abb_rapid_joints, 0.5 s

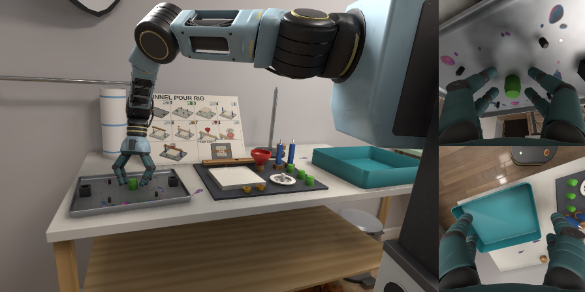R joints 109 54 -93 108 -75 98 145, 441 -208 289, 0 0 -100, 0 100 0, 112, tips 19 -66 131, 19 66 131, -19 66 131, -19 -66 131. L joints -64 109 14 67 -63 66 -109, 317 610 27, -30 0 -95, 0 -100 0, 44, tips 19 31 131, 19 -29 131, -19 -29 131, -19 29 131. Torso joints 715. Base. Camera -390 389 338, 96 -4 -26, -3 -100 6
T_ROB_R: MoveAbsJ [109.1,53.6,-93.5,108.3,-75.4,97.7,145.3], vmax, fine, tool0;
T_ROB_R: g_MoveTo 111.7;
T_ROB_R: Set_thumb [18.6,-65.9,131.2];
T_ROB_R: Set_index [18.6,65.7,131.2];
T_ROB_R: Set_middle [-18.6,65.7,131.2];
T_ROB_R: Set_ring [-18.6,-65.7,131.2];
T_ROB_L: MoveAbsJ [-63.5,109.2,14.0,66.7,-62.8,66.1,-109.3], vmax, fine, tool0;
T_ROB_L: g_MoveTo 44.3;
T_ROB_L: Set_thumb [18.6,31.1,131.1];
T_ROB_L: Set_index [18.6,-29.3,131.2];
T_ROB_L: Set_middle [-18.6,-29.4,131.4];
T_ROB_L: Set_ring [-18.6,29.3,131.4];
Set_torso [714.8];
Set_base [0.0,0.0,0.0];

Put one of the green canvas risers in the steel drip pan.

T_ROB_R: MoveAbsJ [109.0,53.6,-93.5,108.2,-75.5,97.6,145.2], vmax, fine, tool0;
T_ROB_L: MoveAbsJ [-44.5,69.7,33.5,85.0,-104.5,79.9,-106.6], vmax, fine, tool0;
T_ROB_L: g_MoveTo 43.0;
T_ROB_L: Set_thumb [18.6,30.2,131.3];
T_ROB_L: Set_index [18.6,-29.8,131.3];
T_ROB_L: Set_middle [-18.6,-29.1,131.4];
T_ROB_L: Set_ring [-18.6,29.3,131.2];
